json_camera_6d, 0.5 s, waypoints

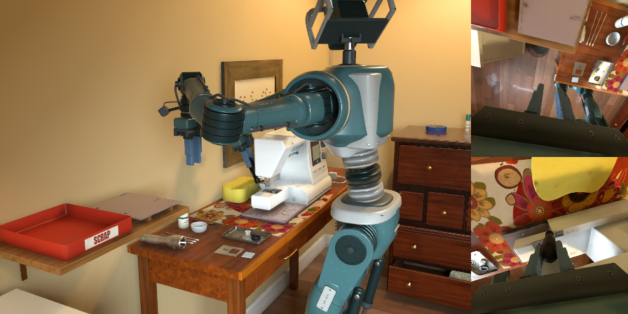R 62 25 1960, 35 92 19, 45 -34 83, 25. L -115 7 1325, 1 98 21, 51 -19 84, 23. Base. Camera 1382, -2 -98 -21
{"right": {"position": [0.062, 0.025, 1.960], "rotation": [-0.823, 0.203, 0.531, 0.448, -0.342, 0.826], "gripper": 0.025}, "left": {"position": [-0.115, 0.007, 1.325], "rotation": [-0.863, -0.096, 0.496, 0.505, -0.188, 0.842], "gripper": 0.023}, "base": [0.000, 0.000, 0.000]}

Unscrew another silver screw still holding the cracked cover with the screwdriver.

{"right": {"position": [0.061, 0.024, 1.959], "rotation": [0.024, -0.209, 0.978, 0.937, -0.336, -0.095], "gripper": 0.000}, "left": {"position": [-0.115, 0.008, 1.325], "rotation": [-0.863, -0.093, 0.497, 0.506, -0.187, 0.842], "gripper": 0.023}, "base": [0.000, 0.000, 0.000]}
